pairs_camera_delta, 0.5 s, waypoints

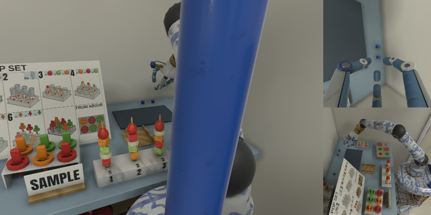R -16 -111 1020, -48 52 70, 22 -70 68, 32, tips 0 -24 147, 21 12 146, -21 12 146. Base. Camera 438, 5 -92 -40

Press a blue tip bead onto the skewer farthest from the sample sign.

position x=-7 y=+45 z=+88 rotation rx=-0.9 ry=+2.9 rz=+8.1 grip=+1 thumb thumb_x=+0 thumb_y=+0 thumb_z=+0 index index_x=+0 index_y=+0 index_z=+0 middle middle_x=+0 middle_y=+0 middle_z=+0
